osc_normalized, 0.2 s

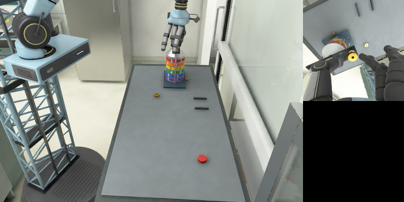R 574 439 268, -2 -13 -99, -6 -99 13, 32, tips 0 -29 176, 30 94 176, 0 26 178, -30 95 176. Base. Camera 1009 -757 787, -36 74 -57, 90 43 -1

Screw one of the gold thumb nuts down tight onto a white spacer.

[0.002, 0.004, -0.001, 0.000, 0.004, 0.609, 0.54, 0.000, 0.007, 0.000, 0.000, 0.025, -0.012, 0.000, 0.000, 0.000, 0.000, 0.026, -0.013, 0.000, 0.000, 0.000]
